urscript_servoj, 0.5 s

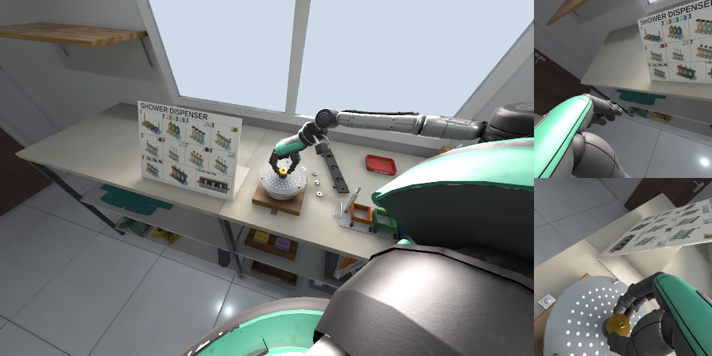R joints 70 86 -84 106 108 -45 -42, 428 -335 123, 0 -1 -100, 64 77 0, 21, tips 16 29 124, 23 64 125, 6 66 125, -10 43 56, -22 42 51. L joints 89 66 -52 132 79 -101 60, 380 197 391, 0 0 -100, -100 0 0, 96, tips 15 12 123, 21 -106 124, 4 -106 125, -13 -107 122, -28 -104 102. Torso joints 357. Base. Head -32 45. Camera 82 -42 555, 58 -37 -72, -53 -85 2
servoj([1.2215, 1.4978, -1.4669, 1.8508, 1.8930, -0.7814, -0.7406]) # right
rq_move(198) # right
set_thumb([0.016, 0.029, 0.124]) # right
set_index([0.023, 0.064, 0.125]) # right
set_middle([0.006, 0.066, 0.125]) # right
set_ring([-0.010, 0.043, 0.056]) # right
set_little([-0.022, 0.042, 0.051]) # right
servoj([1.5500, 1.1494, -0.9098, 2.3114, 1.3775, -1.7545, 1.0530]) # left
rq_move(0) # left
set_thumb([0.015, 0.012, 0.123]) # left
set_index([0.021, -0.106, 0.124]) # left
set_middle([0.004, -0.106, 0.125]) # left
set_ring([-0.013, -0.107, 0.122]) # left
set_little([-0.028, -0.104, 0.102]) # left
set_torso([0.357])
set_base([0.000, 0.000, 0.0000])
set_head([-0.5565, 0.7847])

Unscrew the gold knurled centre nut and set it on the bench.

servoj([1.3607, 1.1395, -1.5375, 1.3719, 2.1358, -1.4947, -1.7970]) # right
rq_move(238) # right
set_thumb([0.014, 0.046, 0.118]) # right
set_index([0.022, 0.055, 0.122]) # right
set_middle([0.006, 0.056, 0.122]) # right
set_ring([-0.010, 0.044, 0.055]) # right
set_little([-0.021, 0.042, 0.051]) # right
servoj([1.5490, 1.1470, -0.9119, 2.3096, 1.3750, -1.7543, 1.0530]) # left
set_base([0.000, 0.000, -0.0002])
